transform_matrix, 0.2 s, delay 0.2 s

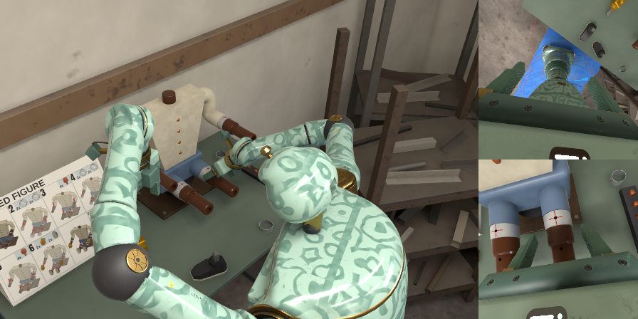R 506 -491 152, 62 -22 -75, -33 -94 0, 76. L 403 83 512, 0 0 -100, 0 -100 0, 110. Base. Camera -101 740 1268, 31 -73 -61, -91 -41 2
right matrix: 0.710 -0.334 0.620 0.506 -0.250 -0.942 -0.222 -0.491 0.659 0.003 -0.752 0.152; gripper: 0.076
left matrix: 1.000 0.000 -0.001 0.403 0.000 -1.000 0.000 0.083 -0.001 0.000 -1.000 0.512; gripper: 0.110
base: 0.000 0.000 0.000

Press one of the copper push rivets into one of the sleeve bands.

right matrix: 0.723 -0.393 0.568 0.477 -0.324 -0.919 -0.223 -0.497 0.610 -0.022 -0.792 0.162; gripper: 0.069
left matrix: 1.000 0.001 -0.001 0.403 0.001 -1.000 0.000 0.083 -0.001 0.000 -1.000 0.512
